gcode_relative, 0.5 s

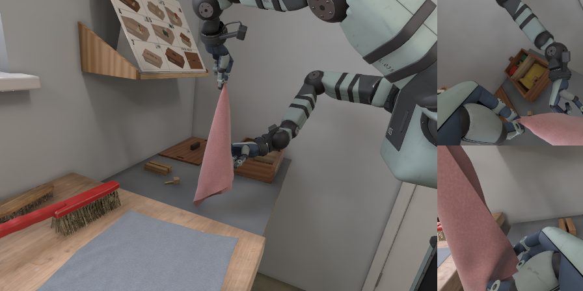R 525 9 962, 11 90 -43, 99 -12 0, 19, tips 13 17 105, 13 62 105, 6 36 62, -8 34 56. L 561 48 1195, 1 -1 -100, 1 100 -1, 0, tips 11 -35 105, 14 -43 105, 5 -38 53, -8 -36 47. Base. Camera 308 689 1259, 34 -88 -32, -92 -39 10

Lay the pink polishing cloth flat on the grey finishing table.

T1 G91 G1 X0.0 Y0.0 Z0.0 A0.0 B0.0 C0.0 S6.6
T1 M100 (thumb) 0.2 9.8 0.0
T1 M100 (index) 0.2 -7.8 -0.5
